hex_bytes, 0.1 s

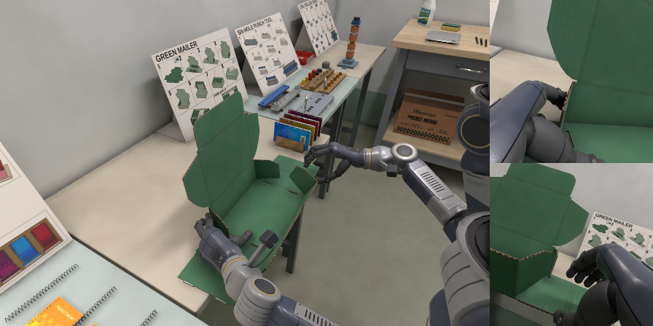R 203 563 736, -75 66 -7, -64 -69 35, 47, tips 15 16 124, 21 78 125, 4 79 125, -13 80 122, -27 82 109. L -41 584 534, 15 49 86, 90 30 -33, 90, tips 29 4 125, 22 -103 125, 6 -97 125, -10 -41 64, -20 -40 57. Base. Camera 1402, 0 59 81, 100 0 0

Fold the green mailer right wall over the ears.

7F577E7AC72F81E77A7AD8008008008008008008008008008008008008008008008008008008008008003BA8008008008008008008008008008027F37EF800800800800800800
